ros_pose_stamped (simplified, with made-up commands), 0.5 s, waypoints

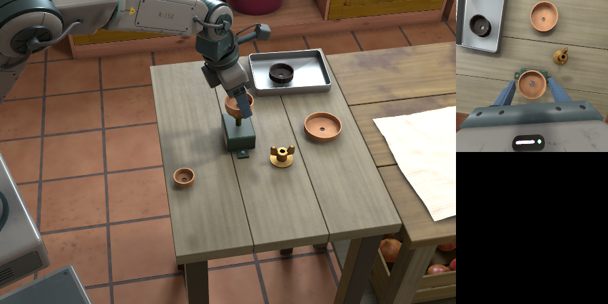R 625 -88 112, 28 -4 -96, -16 -99 0, 70. Camera 126 -851 934, 36 58 -73, 85 -52 1
pose: {position: {x: 0.6252, y: -0.0879, z: 0.1123}, orientation: {x: 0.987, y: -0.079, z: 0.142, w: 0.009}}
gripper: {position: 0.0696}

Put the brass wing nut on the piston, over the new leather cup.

pose: {position: {x: 0.6353, y: -0.1125, z: 0.1425}, orientation: {x: 0.987, y: -0.079, z: 0.142, w: 0.009}}
